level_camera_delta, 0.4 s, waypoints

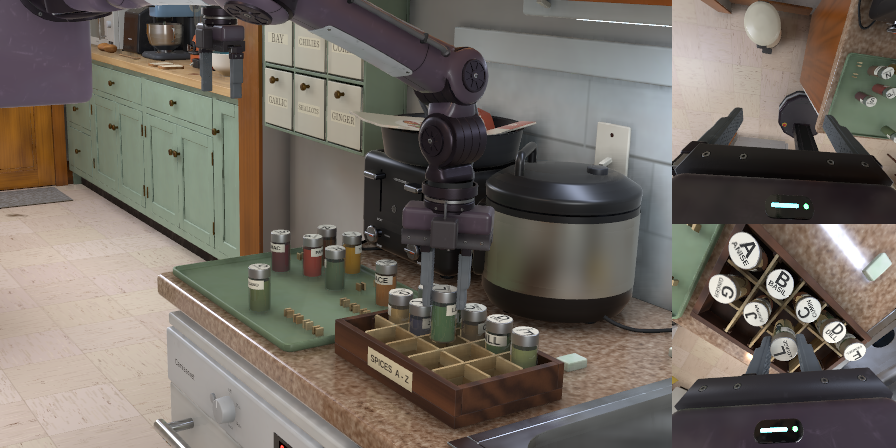R 146 416 1221, -1 100 0, 97 1 -24, 32. L -217 235 1910, 0 100 0, 55 0 -83, 110. Base. Camera 527, 0 25 97, 100 -1 0

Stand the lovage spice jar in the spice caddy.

R500531500501500500490 L500500500500500500500 B500500500
